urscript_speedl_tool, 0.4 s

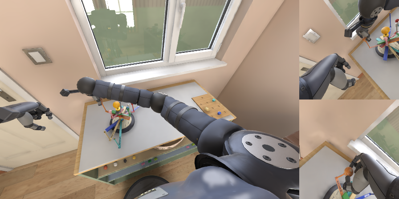R -299 447 421, -1 100 2, -30 -2 95, 16, tips 17 25 107, 17 66 108, 7 45 62, -10 42 56, -22 42 51. L -423 355 216, 0 100 2, 11 2 -99, 20, tips 15 -22 125, 15 -72 126, 6 -43 74, -10 -40 66, -21 -39 60. Base. Head -26 46. Camera 625, 0 72 70, 100 0 0

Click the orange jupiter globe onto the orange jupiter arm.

speedl(in_tool([0.002, 0.002, 0.002, 0.00, 0.00, 0.00]), a=5) # right
rq_move(253) # right
set_thumb([0.000, 0.000, 0.000]) # right
set_index([0.000, 0.000, 0.000]) # right
set_middle([0.000, 0.000, 0.000]) # right
set_ring([0.000, 0.000, 0.000]) # right
set_little([0.000, 0.000, 0.000]) # right
speedl(in_tool([0.000, 0.000, 0.000, 0.00, 0.00, 0.00]), a=5) # left
rq_move(201) # left
set_thumb([0.000, 0.000, 0.000]) # left
set_index([0.000, 0.000, 0.000]) # left
set_middle([0.000, 0.000, 0.000]) # left
set_ring([0.000, 0.000, 0.000]) # left
set_little([0.000, 0.000, 0.000]) # left
set_base([0.000, 0.000, 0.000])
set_head([0.00, 0.00])
